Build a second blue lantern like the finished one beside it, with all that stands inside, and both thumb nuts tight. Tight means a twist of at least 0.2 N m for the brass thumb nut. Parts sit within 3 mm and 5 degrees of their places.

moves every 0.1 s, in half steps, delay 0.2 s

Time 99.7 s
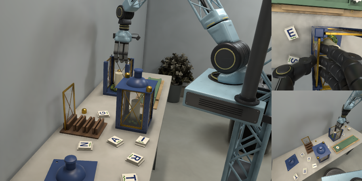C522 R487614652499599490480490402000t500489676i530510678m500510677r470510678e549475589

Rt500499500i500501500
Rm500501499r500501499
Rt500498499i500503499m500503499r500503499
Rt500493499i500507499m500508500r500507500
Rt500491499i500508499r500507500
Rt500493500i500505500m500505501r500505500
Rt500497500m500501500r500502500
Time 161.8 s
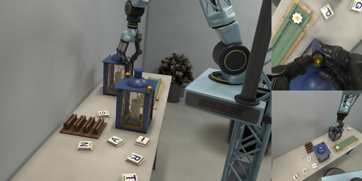C522 R498604616495600498409495460023t500479676i530517677m500525678r470516677e552459545

Rt500496500i500504500m500503500r500504500
Rt500491500i500508501m500506500r500508501
Rt500492500r500508501
Rt500495500i500506501m500503500r500507501
Rm500499500
hold
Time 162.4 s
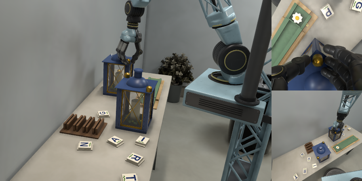C522 R498604616495600498409495460034t500472676i530524677m500530678r470523677e552460545

R501500502500498500500m500497500
R501500502500484500500
R501500502500470500500
R501500502500464500500
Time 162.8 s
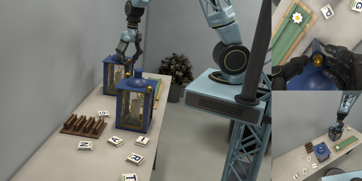C522 R498604616495600498409495458035t500470676i530527678m500528678r470527678e552460546

R501500502500462500500
R498500501500462500500
R500500500500462500500
R499498502500462500500e500500508
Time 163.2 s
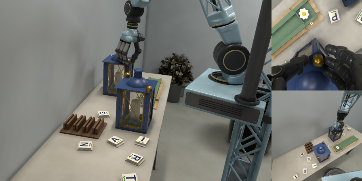C522 R498604616496600497424495435034t500470676i530527678m500528678r470527678e553459548

R497498503500462500500
R495500504500462500500
R491500505501462502500t500502499
R489502505501460502500t500503499
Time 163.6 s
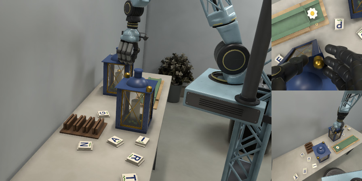C522 R499604616498600495445495417036t500469676i530527678m500528678r470527678e554459551

R487502504501460502500
R488504503501460502500
R488506503501458502500r500502501
R488506501499458502500t500502500
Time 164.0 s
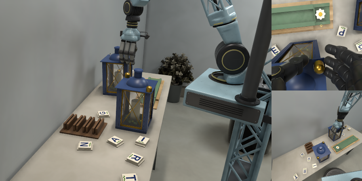C522 R499604616499600495469495405035t500469676i530527678m500528678r470526677e555459553

R485508500499458502500e495506510
R485508500499458502500
R483510499498462501500
R485512498496474501500t500499502
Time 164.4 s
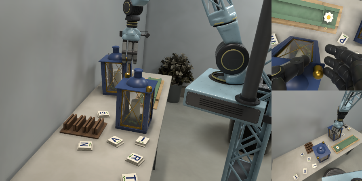C522 R499603617500600496497496400032t500472675i530527678m500528678r470528678e556458555

Rt500497502
Rt500495503
Rt500494502
Rt500493502
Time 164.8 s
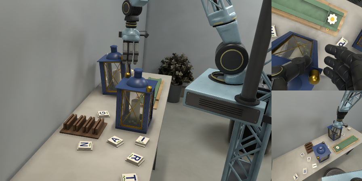C522 R498604617501600495511495401030t500475675i530527678m500528678r470528678e557459556

Rt500493502
R494504500500498500500t500492502
R498506499t500492502
R498506501t500491502
R498506501
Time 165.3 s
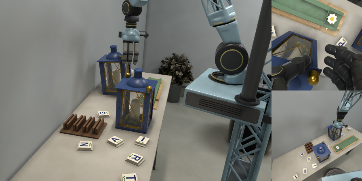C522 R498604616500600495511495401031t500473676i530527678m500528678r470528678e556459556

R500508500t500491502
R502508499t500491502
R502506501t500491502
R501506502
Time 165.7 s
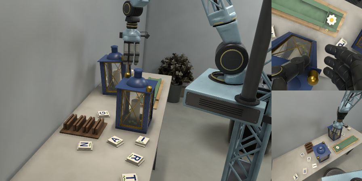C522 R500605616501600495511495401032t500472676i530527678m500528678r470528678e557458556

R501506502t500491501
R501506502
R501506502t500491501
R501506502
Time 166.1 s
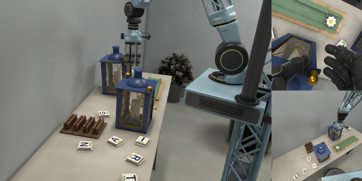C522 R501606615501600495511495401033t500471676i530527678m500528678r470528678e558458556

R501504502
R501504502
R501504504
R499502504
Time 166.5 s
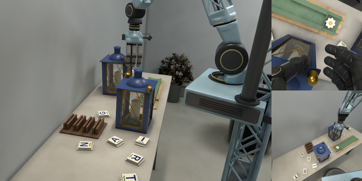C522 R503607615501600495511495401035t500470676i530527678m500528678r470528678e558458556

R499502502
R499502502
R499502502
R497502503t500494501
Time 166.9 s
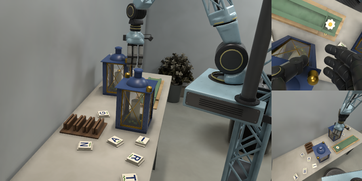C522 R504608615501600495511495401035t500469676i530527678m500528678r470528678e559458556

R496502501
R498502501
R498502501
R499502502t500495501
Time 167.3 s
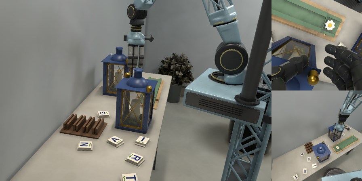C522 R505608615501600495511495401035t500469676i530527678m500528678r470528678e559458557

R499504502
R501504502t500496501
R502502501t500497501
R502502501t500498501
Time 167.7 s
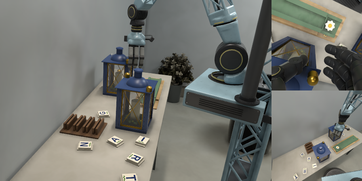C522 R506609615501600495512495401037t500468676i530527678m500528678r470528678e559458557

Rt500500501
R500500500t500501500
Rt500502500
Rt500503499
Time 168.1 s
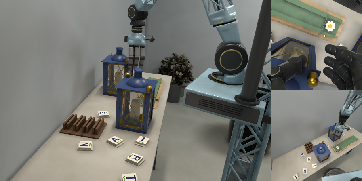C522 R506609615500600495512495401038t500466677i530527678m500528678r470528678e559458557

hold
R500496500t500503499
R502492499
R502486499
R502482499
R502476499
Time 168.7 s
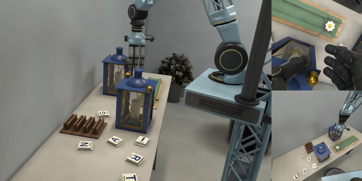C522 R506608615500600495512495401035t500469676i530527678m500528678r470528678e560457556

R496478499
R484482501502500499500
R476490503504500499500
R471498502506500500500
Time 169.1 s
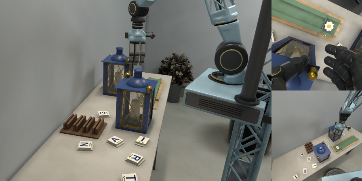C522 R506604615500600495512495401035t500470676i530527678m500528678r470528678e563456555

R474500503e483506490
R478500502504500501500
R484502501
R490504501
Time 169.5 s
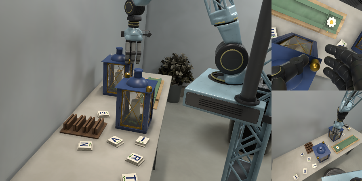C522 R501602615500600498512498401035t500470676i530527678m500527678r470528678e560457554

R492504502
R492506502
R494504502
R496502501
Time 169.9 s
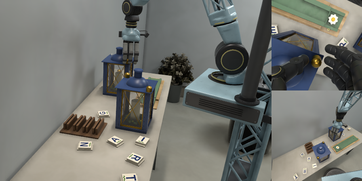C522 R498603615500600500512500401035t500470676i530527678m500527678r470528678e558457553

R496502501
hold
R500500500
hold
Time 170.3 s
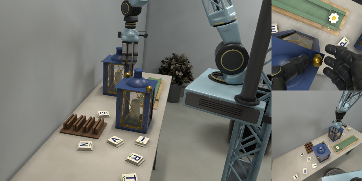C522 R497604616500600500512500401035t500470676i530527678m500527678r470528678e557458554

Rt500501500m500499500
Rt500504500i500497500m500496500r500496500
Rt500505500i500496500m500495500r500495500
Rt500505500m500495500r500495500
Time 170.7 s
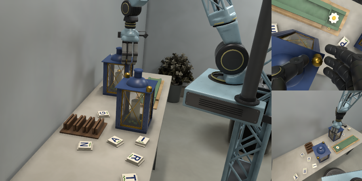C522 R497604616500600500512500401035t500470676i530527678m500527678r470528678e557458554

Rt500502500i500500501m500499500r500499500
Rt500506498i500498500m500497499r500497499
Rt500512495i500495498m500493497r500494498
Rt500516494i500492497m500491497r500492497
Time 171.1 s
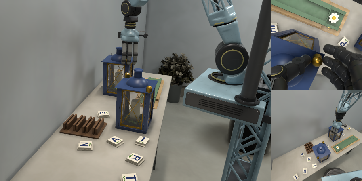C522 R497604616500600500512500401026t500474676i530524678m500524678r470523678e557458554

Rt500510496i500495498m500493498r500496499
Rt500510497i500497500m500491498r500497500
Rt500509497
Rt500508497
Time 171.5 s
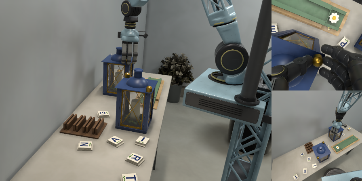C522 R497604616500600500512500401021t500479674i530517676m500523678r470517676e557458554

Rt500508498
Rt500505498i500501500m500493498r500501500
R500500500502508499500t500504499m500494498r500502500
R500500500502522499500t500503500i500502501m500495499r500503501
R500500500500538500500t500502500i500502501
R500500500500552500500i500502501r500502501
R500500500500562500500
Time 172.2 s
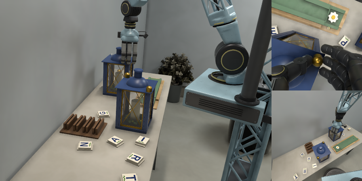C522 R497604616500600500504500400022t500478675i530518677m500523678r470518676e556458553

R500500500500570500500t500501499e483504478
R500500500500574500500i500501500m500496499
R500500500500574500500t500501500r500501500
R500500500500570500500t500501500
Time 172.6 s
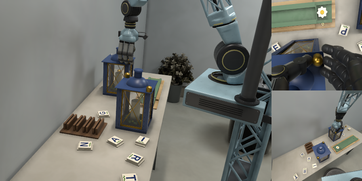C522 R497604616500600500460500408022t500478676i530519677m500523678r470519677e554459550

R500500500500566500500t500502500m500496499e481508478
R500500500502556499500t500503499
R500500500502542499500
R501500502500526500500
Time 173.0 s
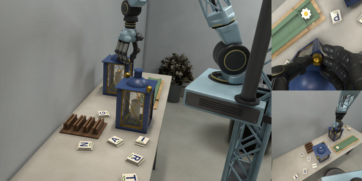C522 R497604616500600500419500441022t500477676i530520677m500523678r470520677e551460546

Rt500502499
hold
hold
Rm500497499
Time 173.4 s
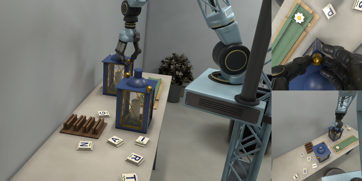C522 R497604616500600500409500460022t500477676i530520677m500522678r470520677e549461544

Rt500501500m500499500
Rt500499500m500501500
Ri500501500r500501500
Rt500499500i500502500m500501500r500502500
Rt500498500m500501500
Rt500496500i500504500m500504500r500504500
Rt500495500i500505500r500505500
Ri500505500r500505500
hold
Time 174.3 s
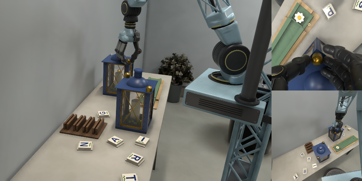C522 R497604616500600500409500459028t500474676i530523677m500525679r470523677e549461544

hold
Rt500499500
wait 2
R500500500500482500500
R500500500500462500500
R502500499500442500500
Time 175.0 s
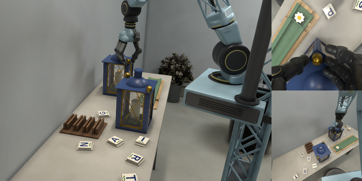C522 R497604616500600500409500459034t500470676i530527677m500528679r470527678e549461544

R502500499500426500500e516492518
R500500500500416500500
R500500500500412500500
R500498500500414500500
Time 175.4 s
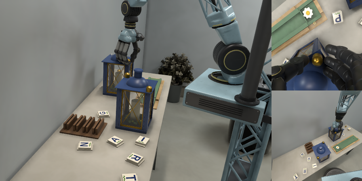C522 R497604616500600500432500426034t500470676i530527677m500528679r470527678e552460547

R500498500500422500500e516496518
R500500500500436500500
R500500500500452500500
R500500500500474500500
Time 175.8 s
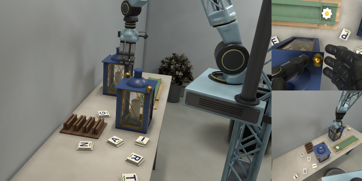C522 R497604616500600500489500401034t500470676i530527677m500528679r470527678e556458552

R500500500
hold
hold
Rt500502500m500497499
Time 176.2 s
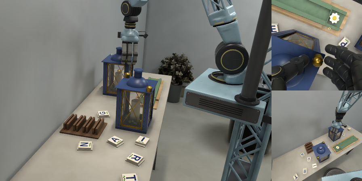C522 R497604616500600500512500401034t500470676i530527677m500528679r470527678e557458554

Rt500505500i500496500m500494499r500496500
hold
Rt500505500i500496501r500496501
Ri500496500m500501500r500496500
Rt500504499i500499500m500498500r500499500
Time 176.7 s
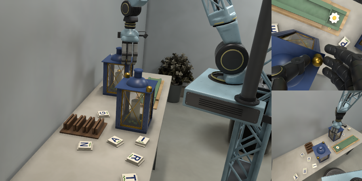C522 R497604616500600500512500401027t500474676i530525677m500524678r470525678e557458554

Rt500509496i500497498m500494498r500497498
hold
R500498500500502500500t500509497i500496499m500492498r500496499
R500498500500516500500t500510497i500497500m500491498r500497500
R500498500500534500500t500511497i500496500m500490498r500496500
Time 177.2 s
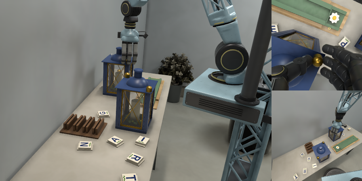C522 R497604616500600500511500401022t500479674i530520676m500523678r470520676e557458554

R502498499500552500500t500510497e489502484
R502498499500562500500t500509498i500499500m500491498
R499500498500568500500t500505499i500501501m500492498r500501501
R500500500500568500500t500503499i500503501m500493498r500503501
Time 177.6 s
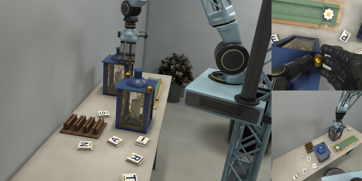C522 R497604616500600500482500402021t500480675i530516676m500524679r470516676e556458552

R500500500500568500500t500502499i500503501m500494498e483506476
R499500498500568500500t500501500i500503501m500495499r500503501
R499500498502568499500t500501500r500503501
R500500500502566499500t500501500i500502501m500496499
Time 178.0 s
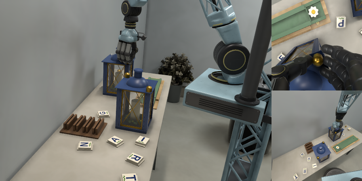C522 R497604616500600500436500423022t500479675i530519677m500523679r470519677e553459548

R500500500500556500500i500502500m500497499
R500500500500542500500t500501500
R500500500500522500500r500501500
Rt500501499
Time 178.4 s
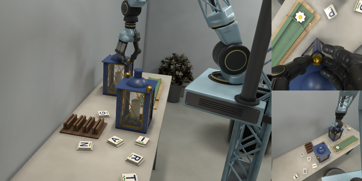C522 R497604616500600500409500459022t500477676i530521678m500523679r470521678e550460544

R501500502t500501499
hold
Rt500501500m500498500
Rt500501500m500499500
Rt500499500m500501500
Ri500501500r500501500
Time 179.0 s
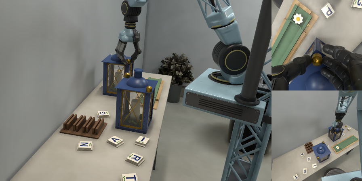C522 R497604616500600500407500464023t500477676i530522678m500523679r470522678e549461544

Rt500498500i500502500m500501500r500502500
Rm500501500
R500500500t500496500i500504500m500503500r500504500
Rt500495500i500505500m500505500r500505500
Ri500504500m500503499r500504500
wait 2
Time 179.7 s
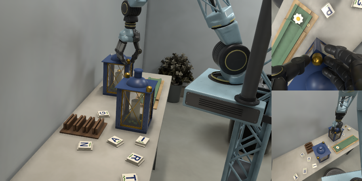C522 R497604616500600500407500464032t500472676i530526678m500527679r470526678e549461544

hold
R500500500500478500500e501500502
R500500500500454500500
R500500500500434500500
R500500500500420500500
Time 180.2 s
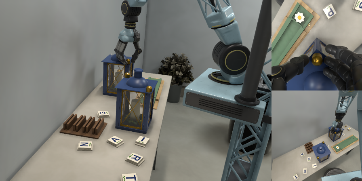C522 R497604616500600500411500454034t500470676i530527678m500527678r470527678e549461544

R500500500500414500500e519494524
R500500500500412500500
R500498500500412500500
R501498502500416500500
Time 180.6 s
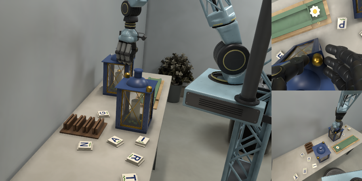C522 R497604616500600500452500412034t500470676i530527678m500527678r470527678e553459549

R500500500500434500500e510496514
R499500498500456500500
R501500496500478500500
R502500499
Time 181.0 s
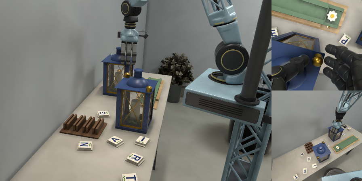C522 R497604616500600500506500400034t500470676i530528678m500527678r470527678e557458553

hold
R498500501500500500500
Rt500502500i500499500m500499500r500498500
Rt500506500i500496500m500496500r500495500
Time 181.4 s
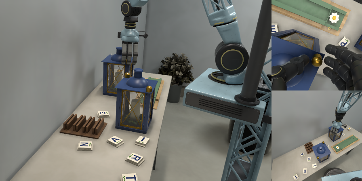C522 R497604616500600500512500401034t500470676i530528678m500527678r470527678e557458554

hold
Rt500505500i500496500m500496500r500495500
Rt500502500i500500501m500500501r500499500
Rt500505498i500498499m500498499r500497499
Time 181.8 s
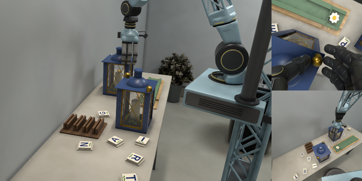C522 R497604616500600500512500401026t500475676i530524678m500524678r470523678e557458554

Rt500509497i500496499m500495499r500496499
Rt500510496i500495498m500494498r500495498
R502500499500502500500i500496499r500496499
R501498498500518500500
R501498498500534500500t500507498
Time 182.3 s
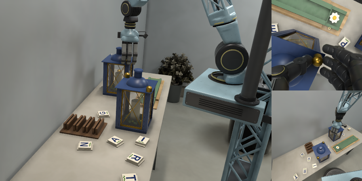C522 R497604616500600500512500401022t500478675i530520677m500523678r470518677e557458554

R501500498500552500500t500506498
R501500498500564500500i500500501r500501501e484504482
R499498498500568500500t500505499i500501501m500496499
R499498498500570500500
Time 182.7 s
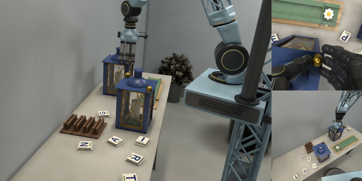C522 R497604616500600500483500402022t500478675i530519676m500523678r470517677e556458552

R502500499500570500500t500504499i500501500r500501500
R502500499500570500500t500503499i500501500m500498500r500501500e483508476
R499500498500570500500t500502499i500502500r500502500
R499500498500568500500t500501500m500499500
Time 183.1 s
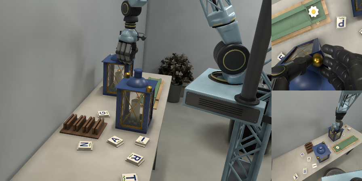C522 R497604616500600500436500423022t500478676i530520677m500523678r470518677e553459549

R500500500500556500500
R500500500500540500500
R500500500500522500500m500498499
R500500500
